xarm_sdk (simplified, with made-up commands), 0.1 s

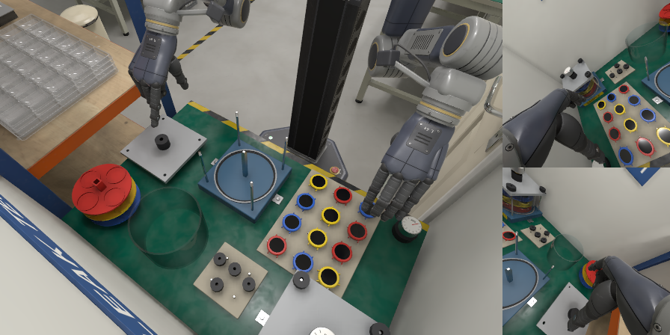R 503 -100 234, 0 0 -100, 98 17 0, 72, tips 15 -12 123, 15 106 124, 6 43 74, -10 40 66, -21 39 60. L 434 339 223, 0 1 -100, -100 0 0, 96, tips 15 12 123, 21 -106 124, 4 -106 125, -13 -107 122, -28 -104 102. Base. Camera 783 305 691, -44 -32 -84, -56 83 -2
right.set_servo_cartesian([503.4, -100.3, 233.9, 179.9, -0.2, 100.0])
right.set_gripper_position(635)
right.move_thumb(15.1, -12.3, 123.0)
right.move_index(15.3, 105.6, 123.8)
right.move_middle(6.2, 43.3, 74.3)
right.move_ring(-10.0, 40.2, 66.3)
right.move_little(-21.0, 38.6, 60.1)
left.set_servo_cartesian([434.2, 339.1, 223.1, 179.9, 0.3, -90.2])
left.set_gripper_position(850)
left.move_thumb(15.1, 12.0, 123.1)
left.move_index(21.1, -105.7, 124.2)
left.move_middle(4.0, -106.2, 125.3)
left.move_ring(-12.5, -106.9, 121.5)
left.move_little(-28.1, -104.4, 102.2)
base.move(0.0, 0.0, 0.0)

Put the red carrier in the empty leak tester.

right.set_servo_cartesian([503.4, -100.5, 233.9, 180.0, -0.2, 100.0])
right.set_gripper_position(636)
right.move_thumb(14.9, -12.0, 123.1)
right.move_index(15.4, 105.7, 124.1)
right.move_middle(6.0, 43.3, 74.7)
right.move_ring(-10.1, 40.5, 66.2)
right.move_little(-20.7, 38.6, 60.1)
left.set_servo_cartesian([433.7, 338.8, 223.5, 179.9, 0.3, -90.2])
left.move_middle(4.0, -104.2, 125.3)
